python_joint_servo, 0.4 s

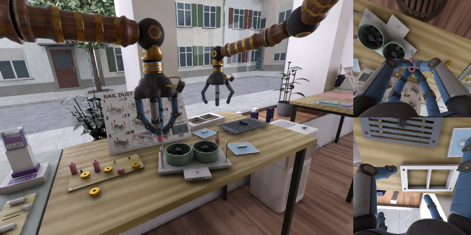R joints 53 73 -93 63 75 -80 -35, 779 -516 134, 0 0 -100, 68 73 0, 111, tips 0 -65 179, 146 0 158, 0 66 179, -146 0 158. L joints 32 74 -105 121 68 -85 62, 489 16 175, 0 0 -100, -86 51 0, 14, tips 0 17 178, 18 0 178, 1 -17 179, -16 0 178. Torso joints 481. Base. Camera 8 219 378, 83 -47 -31, -51 -86 -6
right.servo_j([0.927, 1.266, -1.615, 1.101, 1.315, -1.392, -0.615])
right.gripper.move(0.111)
right.move_thumb(0.000, -0.065, 0.179)
right.move_index(0.146, 0.000, 0.158)
right.move_middle(0.000, 0.066, 0.179)
right.move_ring(-0.146, 0.000, 0.158)
left.servo_j([0.551, 1.295, -1.839, 2.119, 1.195, -1.490, 1.083])
left.gripper.move(0.014)
left.move_thumb(0.000, 0.017, 0.178)
left.move_index(0.018, 0.000, 0.178)
left.move_middle(0.001, -0.017, 0.179)
left.move_ring(-0.016, 0.000, 0.178)
torso.move(0.481)
base.move(0.000, 0.000, 0.000)

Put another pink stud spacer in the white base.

right.gripper.move(0.112)
right.move_index(0.146, 0.000, 0.157)
left.servo_j([0.567, 1.260, -1.878, 2.099, 1.139, -1.454, 1.065])
left.gripper.move(0.000)
left.move_thumb(0.000, 0.011, 0.175)
left.move_index(0.008, -0.001, 0.174)
left.move_middle(0.000, -0.007, 0.174)
left.move_ring(-0.006, 0.002, 0.173)
